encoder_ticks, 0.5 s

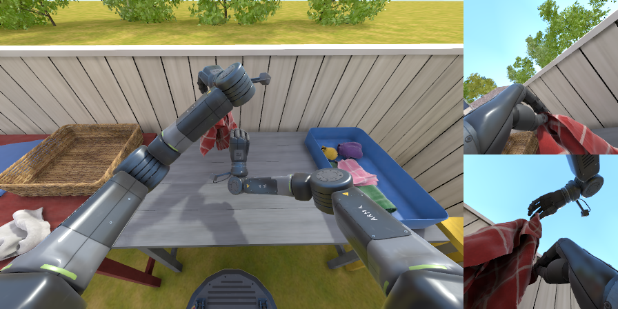R joints 67 11 -108 70 -62 -92 128, 623 -10 985, 100 3 4, -4 -1 100, 0, tips 13 46 123, 22 49 125, 4 46 126, -12 47 122, -28 49 109. L joints 75 2 -51 84 -14 -102 58, 641 62 1149, 54 25 -80, -73 -34 -60, 0, tips 14 -40 125, 22 -52 126, 8 -49 126, -12 -47 122, -28 -49 109. Torso joints 291. Base. Head 0 43. Camera 97 0 1384, 70 0 -71, 0 -100 0
2814,2168,814,2840,1339,1003,3499,0,13,46,123,22,49,125,4,46,126,-12,47,122,-28,49,109,2899,2074,1468,3009,1894,892,2705,0,14,-40,125,22,-52,126,8,-49,126,-12,-47,122,-28,-49,109,291,0,0,2048,2048,2537

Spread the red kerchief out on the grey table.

2852,2238,809,2971,1396,1035,3472,0,20,78,105,19,30,116,5,37,120,-12,48,122,-28,49,109,2890,2087,1475,3047,1913,887,2686,0,20,-76,106,19,-29,115,5,-38,120,-12,-47,122,-28,-49,109,291,0,0,2048,2048,2537
